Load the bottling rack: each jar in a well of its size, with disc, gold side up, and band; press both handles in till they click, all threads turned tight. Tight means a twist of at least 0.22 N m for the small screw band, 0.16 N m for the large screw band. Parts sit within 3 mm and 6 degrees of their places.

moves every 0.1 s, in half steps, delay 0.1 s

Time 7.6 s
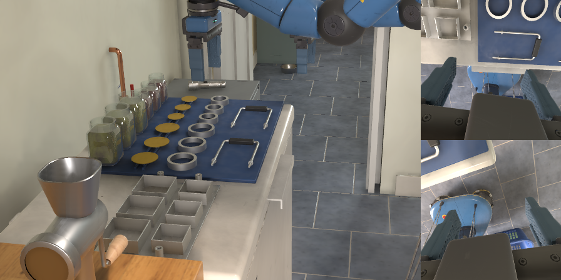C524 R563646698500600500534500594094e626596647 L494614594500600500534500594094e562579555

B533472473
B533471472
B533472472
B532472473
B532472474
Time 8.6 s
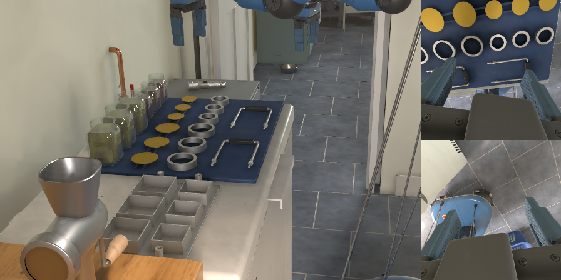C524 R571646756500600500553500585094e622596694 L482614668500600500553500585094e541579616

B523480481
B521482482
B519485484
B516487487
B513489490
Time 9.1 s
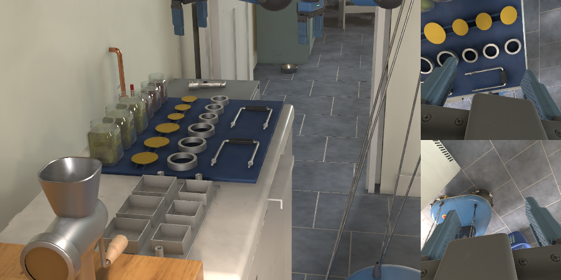C524 R576646775500600500559500581094e623596710 L481614694500600500559500581094e536579639

B510492492
B507494494
B504497496
hold
hold
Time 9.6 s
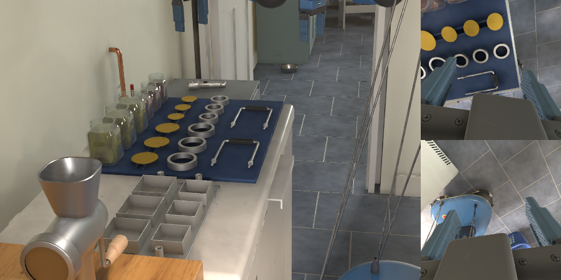C524 R579646782500600500561500580094e624596716 L482614703500600500560500580094e535579648

hold
R500498498
hold
hold
hold
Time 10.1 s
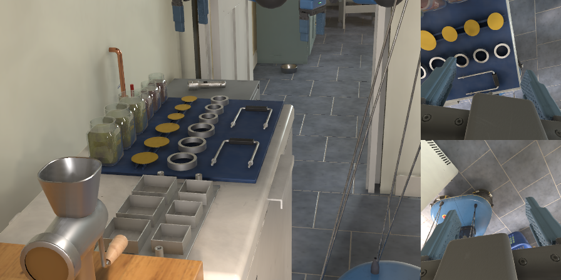C524 R579646781500600500561500580094e624596716 L482614702500600500560500580094e535579647

hold
hold
hold
R500506500e500508500 L500508500e500508500
R500522500e500524500 L500522500e500524500
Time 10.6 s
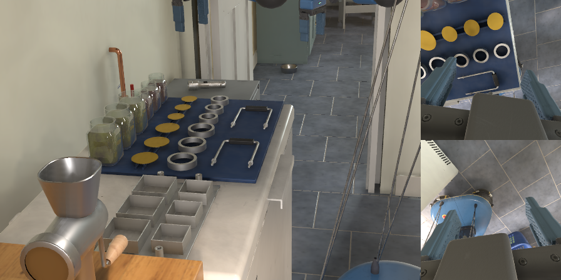C524 R579646781500600500561500580094e624596716 L482614702500600500560500580094e535579647

R500538500e500538500 L500536500e500538500
R500544500e500542500 L500542500e500542500
R500540500e500540500 L500540500e500540500
R500530500e500534500 L500530500e500534500
L500514500
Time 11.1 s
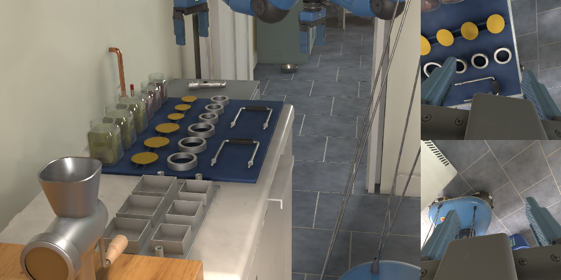C524 R579657781500600500561500580094e624606716 L482625702500600500560500580094e535588647

hold
hold
hold
hold
L493502484500498502489
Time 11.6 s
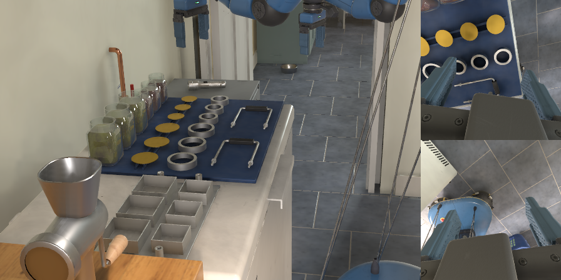C524 R579657781500600500561500580094e624608716 L482626702500600500560500580094e535590648

L484506463502496504500
R500500498 L470510434504492506500
L457512407503488510500
L450514391505486512500
L446516385505486512500
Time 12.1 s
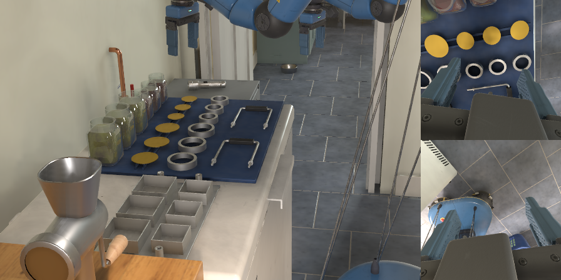C524 R579658781500600500561500580094e624608716 L474628686493600502554502584083e536596639

L446516385505486512500
L448516387505486514500
L448516387503486514500
L448516385503486514500
L446516383505484514500
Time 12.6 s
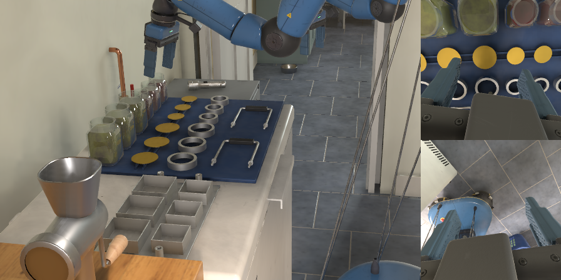C524 R579658781500600500561500580094e624608716 L458633653481598506542503591083e539603622

L446516385507484514500
L446514385507484516500
L448516385505484516500
L450516391505486514500
L453516401505488514500
